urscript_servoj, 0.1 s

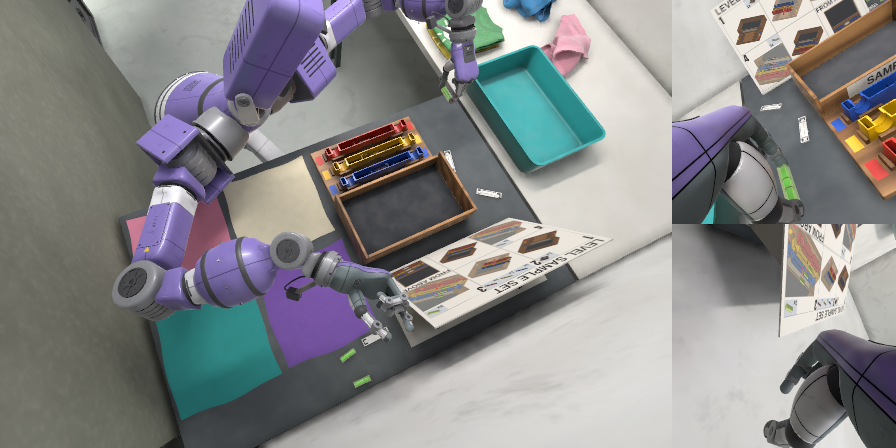R joints 151 58 -90 112 28 -47 -49, 684 -229 332, 86 -37 36, 50 76 -42, 20, tips 16 23 124, 15 71 125, 7 43 74, -10 40 66. L joints -7 90 71 96 109 -81 -17, 472 426 117, -4 -7 -100, -88 47 0, 23, tips 15 -20 124, 15 -72 126, 6 -45 63, -10 -43 56. Torso joints 210. Base. Camera 599 -319 933, -16 27 -95, 80 60 4
servoj([2.6327, 1.0173, -1.5656, 1.9513, 0.4806, -0.8215, -0.8626]) # right
rq_move(203) # right
set_thumb([0.016, 0.023, 0.124]) # right
set_index([0.015, 0.071, 0.125]) # right
set_middle([0.007, 0.043, 0.074]) # right
set_ring([-0.010, 0.040, 0.066]) # right
servoj([-0.1146, 1.5684, 1.2353, 1.6813, 1.9065, -1.4210, -0.2955]) # left
rq_move(194) # left
set_thumb([0.015, -0.020, 0.124]) # left
set_index([0.015, -0.072, 0.126]) # left
set_middle([0.006, -0.045, 0.063]) # left
set_ring([-0.010, -0.043, 0.056]) # left
set_torso([0.210])
set_base([0.000, 0.000, 0.0000])

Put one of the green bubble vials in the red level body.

servoj([2.6291, 1.0148, -1.5685, 1.9548, 0.7222, -0.9774, -0.8697]) # right
set_index([0.015, 0.072, 0.125]) # right
set_middle([0.006, 0.044, 0.074]) # right
rq_move(233) # left
set_thumb([0.015, -0.032, 0.122]) # left
set_index([0.016, -0.060, 0.123]) # left
set_middle([0.006, -0.045, 0.062]) # left
